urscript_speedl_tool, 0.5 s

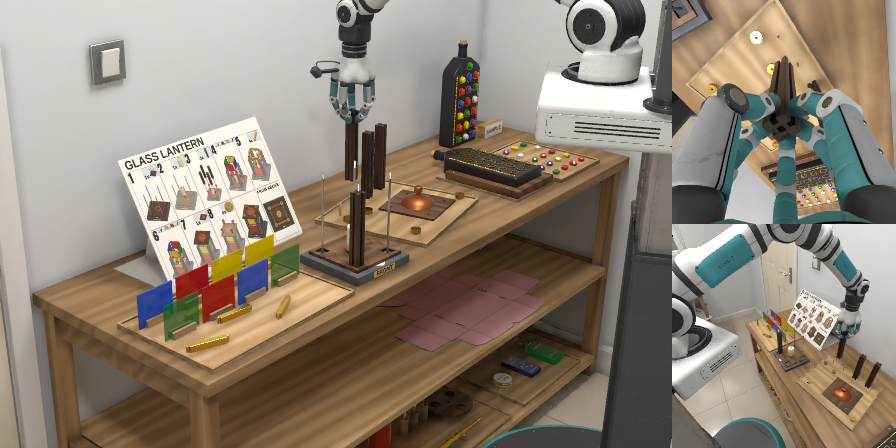R 49 729 2379, -1 100 0, 50 0 87, 16, tips 0 -19 146, 16 -3 145, 6 14 144, -6 14 144, -16 -3 144. Base. Camera 988, 0 39 92, 100 -1 0

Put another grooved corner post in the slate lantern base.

speedl(in_tool([-0.062, -0.207, -0.118, -0.01, -0.01, 0.17]), a=5)
rq_move(224)
set_thumb([0.000, 0.000, -0.002])
set_index([0.000, -0.002, 0.000])
set_middle([0.004, 0.000, 0.004])
set_ring([-0.004, 0.002, 0.002])
set_little([0.000, 0.000, 0.000])
set_base([0.000, 0.000, 0.000])
